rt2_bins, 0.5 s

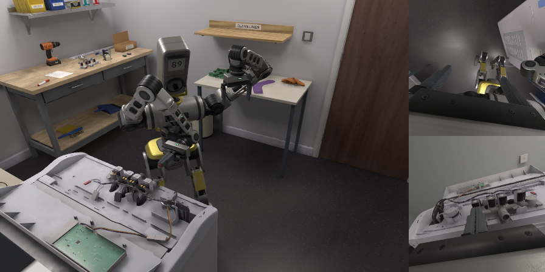R 392 -148 76, 61 -79 -5, -79 -61 -1, 0. L 259 241 226, 0 0 -100, 0 -100 0, 110. Base. Camera 1273 -297 726, -80 30 -52, 36 93 -2

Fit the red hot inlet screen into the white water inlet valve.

0 130 126 124 121 123 130 255 128 128 128 128 128 128 0 128 128 128
